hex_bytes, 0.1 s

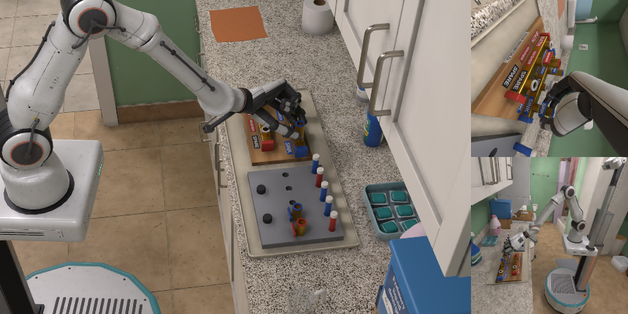R 165 1258 1370, 77 60 -20, 22 3 97, 33, tips 21 39 177, 33 92 178, 9 93 178, -14 57 94, -30 55 84. Camera 1352, 0 71 71, 100 0 0

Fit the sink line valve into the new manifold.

79F7E3798800800800C86800800800800800800800800800800800800800800800
